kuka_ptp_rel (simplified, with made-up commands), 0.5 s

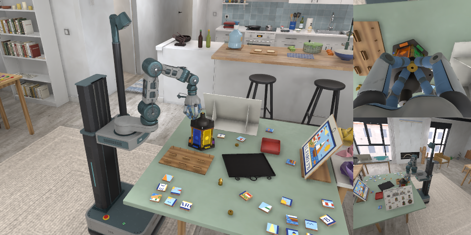R joints -10 -41 0 120 5 58 2, 434 255 989, 6 0 -100, 72 70 4, 21, tips 0 -19 156, 20 0 156, 0 20 156, -20 0 156. Torso joints 588. Base. Camera 950 -1283 1801, -34 82 -45, 92 38 0

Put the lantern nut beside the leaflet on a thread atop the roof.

PTP_REL {A1 -0.02, A2 0.01, A3 1.00, A4 0.96, A5 -0.25, A6 -1.94, A7 0.30}
GRIP(6.1)
